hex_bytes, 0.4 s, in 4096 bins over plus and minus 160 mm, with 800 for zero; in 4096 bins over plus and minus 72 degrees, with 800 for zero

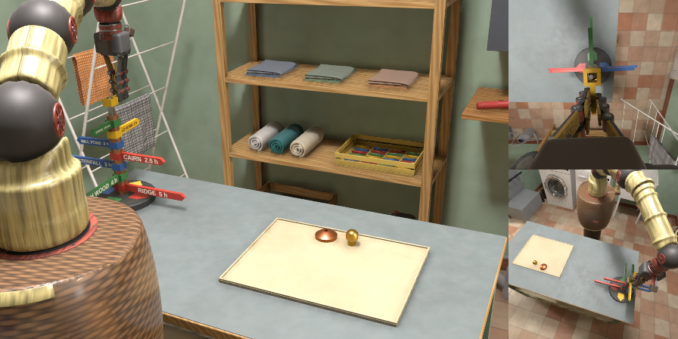R -414 476 1721, 0 100 0, -91 1 41, 9. Base. Camera 1619, -2 39 92, 100 4 0

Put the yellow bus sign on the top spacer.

80A7FA823800800800FFF800800800
